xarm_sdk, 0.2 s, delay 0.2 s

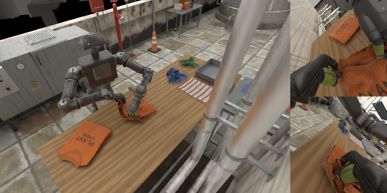R 369 24 118, -1 9 -100, -11 99 10, 4, tips 17 43 121, 21 63 126, 4 62 126, -12 59 123, -27 58 109. L 542 55 119, -2 9 -100, -27 96 10, 1, tips 16 -43 122, 21 -60 125, 4 -59 124, -12 -54 122, -28 -55 110. Base. Camera 1336 -305 1113, -62 38 -68, 54 84 -4
right.set_servo_cartesian([369.0, 24.5, 118.1, 174.5, -0.2, -173.8])
right.set_gripper_position(38)
right.move_thumb(17.3, 43.2, 121.3)
right.move_index(21.0, 62.6, 125.5)
right.move_middle(4.3, 62.5, 125.6)
right.move_ring(-12.5, 58.7, 122.8)
right.move_little(-27.3, 57.6, 109.4)
left.set_servo_cartesian([541.8, 54.7, 119.1, 174.5, 0.4, -164.3])
left.set_gripper_position(9)
left.move_thumb(16.2, -43.2, 121.9)
left.move_index(20.5, -59.7, 125.4)
left.move_middle(4.5, -58.8, 124.5)
left.move_ring(-12.2, -53.6, 121.9)
left.move_little(-27.6, -55.4, 109.5)
base.move(0.0, 0.0, 0.0)

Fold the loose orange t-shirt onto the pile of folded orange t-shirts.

right.set_servo_cartesian([364.1, 44.0, 170.6, 174.4, -0.3, -173.8])
right.set_gripper_position(0)
right.move_thumb(18.5, 63.5, 111.6)
right.move_index(20.2, 45.5, 119.2)
right.move_middle(4.7, 52.7, 121.5)
right.move_ring(-12.6, 56.2, 121.8)
right.move_little(-27.2, 57.6, 109.4)
left.set_servo_cartesian([535.8, 74.0, 170.7, 174.3, 0.3, -164.3])
left.set_gripper_position(0)
left.move_thumb(18.2, -65.1, 111.1)
left.move_index(19.9, -41.9, 118.3)
left.move_middle(4.4, -52.3, 121.4)
left.move_ring(-12.2, -54.0, 121.7)
base.move(0.0, -0.1, 0.0)
